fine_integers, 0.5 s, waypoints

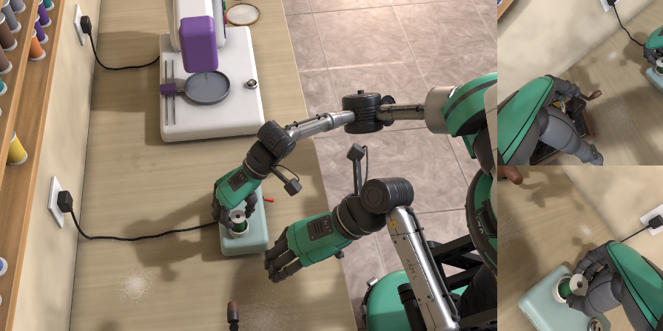R 612 -138 115, 0 0 -100, 93 37 0, 28, tips 15 23 125, 21 67 126, 3 65 126, -12 59 122, -27 61 110. L 505 69 302, 0 0 -100, -100 0 0, 96, tips 15 12 123, 21 -106 124, 4 -106 125, -13 -107 122, -28 -104 102. Camera 625 497 1148, -4 -60 -80, -99 10 -3
61180,-13826,11469,-17658,-25967,5,2834,1479,2264,12502,2131,6653,12574,345,6544,12620,-1246,5949,12200,-2718,6095,10951,50531,6901,30192,22227,-22188,-3,9600,1505,1200,12308,2108,-10567,12423,399,-10621,12530,-1252,-10689,12155,-2813,-10438,10222

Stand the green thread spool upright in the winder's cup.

61223,-13845,12290,-17656,-25968,-3,4726,1471,1303,12397,2133,7844,12471,343,7838,12517,-1247,7820,12199,-2722,7571,10953,50534,6902,30201,22228,-22191,1,9600,1505,1200,12308,2108,-10567,12423,399,-10621,12529,-1252,-10689,12155,-2813,-10438,10221
